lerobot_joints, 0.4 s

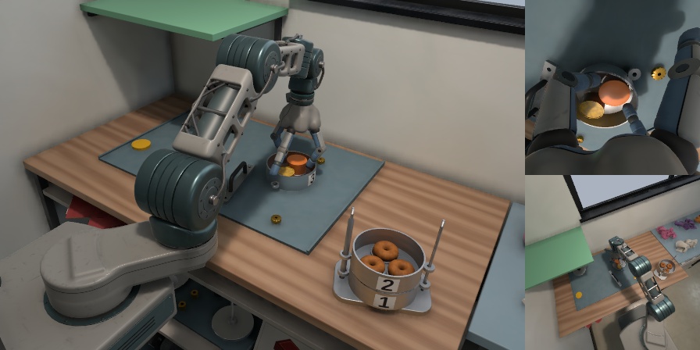R joints 34 -40 50 63 0 70 94, 683 -38 54, -5 0 -100, 4 -100 0, 61, tips 0 -40 158, 121 0 141, 0 40 158, -121 0 141. Torso joints 584. Base. Camera -223 -524 667, 70 46 -55, 56 -83 2
{"j1.pos": 33.8, "j2.pos": -40.0, "j3.pos": 49.6, "j4.pos": 63.2, "j5.pos": -0.4, "j6.pos": 70.0, "j7.pos": 94.4, "grip.pos": 38, "thumb_x.pos": 0.0, "thumb_y.pos": -39.8, "thumb_z.pos": 157.7, "index_x.pos": 120.8, "index_y.pos": 0.0, "index_z.pos": 140.8, "middle_x.pos": 0.0, "middle_y.pos": 40.1, "middle_z.pos": 157.6, "ring_x.pos": -121.4, "ring_y.pos": 0.0, "ring_z.pos": 140.6, "t1.pos": 584.1, "forward.pos": 0.0, "left.pos": 0.0, "turn_left.pos": 0.0}

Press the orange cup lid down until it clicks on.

{"j1.pos": 35.2, "j2.pos": -41.6, "j3.pos": 46.8, "j4.pos": 65.2, "j5.pos": -0.5, "j6.pos": 68.3, "j7.pos": 94.7, "grip.pos": 38, "thumb_x.pos": 0.0, "thumb_y.pos": -39.9, "thumb_z.pos": 157.7, "index_x.pos": 123.8, "index_y.pos": 0.0, "index_z.pos": 138.5, "middle_x.pos": 0.0, "middle_y.pos": 40.0, "middle_z.pos": 157.4, "ring_x.pos": -123.4, "ring_y.pos": 0.0, "ring_z.pos": 138.8, "t1.pos": 584.2, "forward.pos": 0.0, "left.pos": 0.0, "turn_left.pos": 0.0}
